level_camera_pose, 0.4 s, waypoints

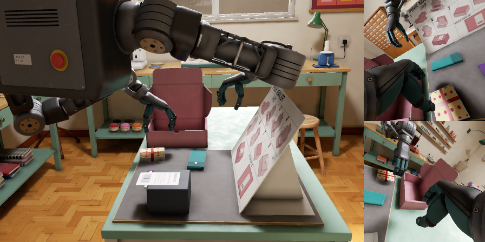R 166 368 1332, -15 98 10, -83 -18 53, 46, tips 15 17 125, 21 78 125, 4 77 125, -12 78 122. L -98 431 1264, -1 100 0, -98 -1 -20, 75, tips 15 -2 125, 21 -91 126, 4 -91 125, -12 -92 122. Base. Camera 1362, -1 31 95, 100 3 0
R541592583485598510417482553046t500500500i500500500m500500500r500500500 L476608566499600500402499480075t500500500i500500500m500500500r500500500 B500500500

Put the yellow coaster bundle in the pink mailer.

Rm500499499 L469616559499600500401499485096t500519496i500481496m500480498r500480497
